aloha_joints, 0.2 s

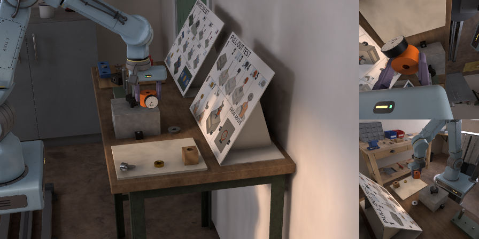R joints 18 15 17 109 -23 67 -104, 488 -34 162, -1 0 -100, -100 6 1, 49. Torso joints 457. Camera 308 -1646 801, 16 90 -40, 98 -19 -2
[0.319, 0.262, 0.290, 1.903, -0.407, 1.166, -1.817, 0.68, 0.457]

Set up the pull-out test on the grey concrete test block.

[0.268, 0.237, 0.277, 1.882, -0.406, 1.210, -1.645, 0.54, 0.457]
